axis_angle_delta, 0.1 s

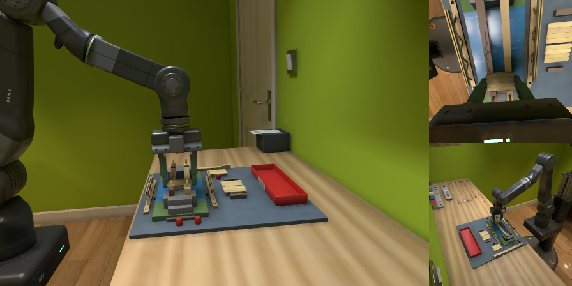R 513 -66 915, 0 0 -100, 100 -1 0, 56. Base. Camera 529 -765 1148, 10 97 -21, 99 -11 -4

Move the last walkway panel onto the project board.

position: 0.0 0.0 0.0; gripper: 4.6
base: 0.0 0.0 0.0
